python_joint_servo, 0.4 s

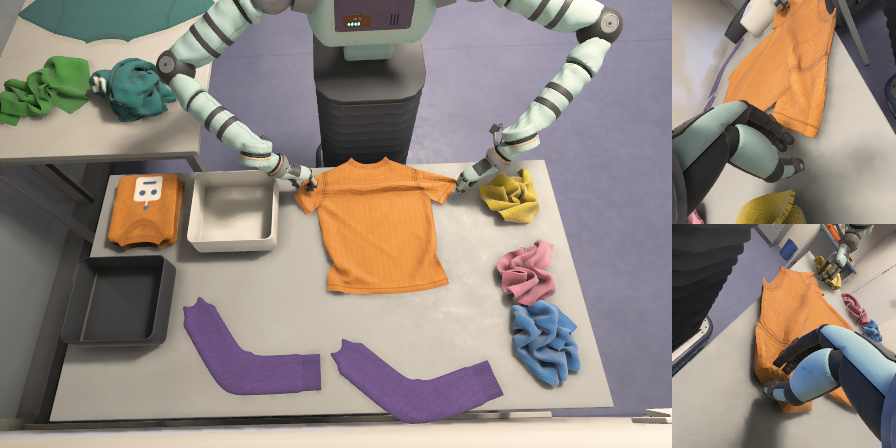R joints 32 65 -52 110 103 -55 -35, 366 -203 786, 0 0 -100, 10 100 0, 18, tips 13 24 105, 18 54 105, 3 55 105. L joints 43 77 -71 110 99 -30 -28, 389 257 785, 0 0 -100, -42 91 0, 19, tips 12 -24 104, 17 -55 105, 4 -55 105. Torso joints 256. Base. Camera 965 -98 1797, -42 -1 -91, 3 100 -3
right.servo_j([0.553, 1.136, -0.909, 1.926, 1.801, -0.956, -0.619])
right.gripper.move(0.018)
right.move_thumb(0.013, 0.024, 0.105)
right.move_index(0.018, 0.054, 0.105)
right.move_middle(0.003, 0.055, 0.105)
left.servo_j([0.747, 1.345, -1.245, 1.919, 1.729, -0.517, -0.493])
left.gripper.move(0.019)
left.move_thumb(0.012, -0.024, 0.104)
left.move_index(0.017, -0.055, 0.105)
left.move_middle(0.004, -0.055, 0.105)
torso.move(0.256)
base.move(0.000, 0.000, 0.000)

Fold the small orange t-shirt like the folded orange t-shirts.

right.servo_j([0.596, 1.180, -0.893, 1.978, 1.842, -0.988, -0.562])
right.gripper.move(0.029)
right.move_thumb(0.013, 0.016, 0.105)
right.move_index(0.018, 0.062, 0.105)
right.move_middle(0.003, 0.062, 0.106)
left.servo_j([0.783, 1.398, -1.222, 1.970, 1.778, -0.560, -0.466])
left.gripper.move(0.028)
left.move_thumb(0.012, -0.018, 0.104)
left.move_index(0.018, -0.061, 0.105)
left.move_middle(0.004, -0.061, 0.105)
